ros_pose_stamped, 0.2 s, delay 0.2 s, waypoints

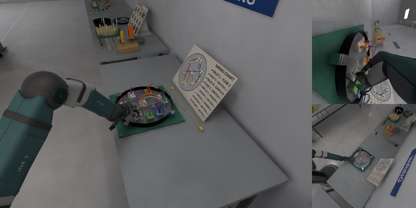R 640 -382 72, 15 -66 -73, 99 14 7, 1, tips 15 36 124, 16 59 125, 6 45 63. Base. Camera -104 -353 766, 75 -13 -65, -17 -99 0
pose: {position: {x: 0.6401, y: -0.3820, z: 0.0724}, orientation: {x: 0.619, y: 0.695, z: -0.212, w: 0.298}}
gripper: {position: 0.0010}
thumb: {thumb_x: 0.0147, thumb_y: 0.0357, thumb_z: 0.1237}
index: {index_x: 0.0157, index_y: 0.0588, index_z: 0.1253}
middle: {middle_x: 0.0061, middle_y: 0.0447, middle_z: 0.0630}
base: {forward: 0.0000, left: 0.0000, turn_left: 0.000}

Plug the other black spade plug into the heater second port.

pose: {position: {x: 0.6400, y: -0.3818, z: 0.0708}, orientation: {x: 0.619, y: 0.696, z: -0.211, w: 0.297}}
gripper: {position: 0.0000}
thumb: {thumb_x: 0.0171, thumb_y: 0.0508, thumb_z: 0.1192}
index: {index_x: 0.0182, index_y: 0.0428, index_z: 0.1199}
middle: {middle_x: 0.0069, middle_y: 0.0447, middle_z: 0.0638}
base: {forward: 0.0004, left: 0.0000, turn_left: 0.000}
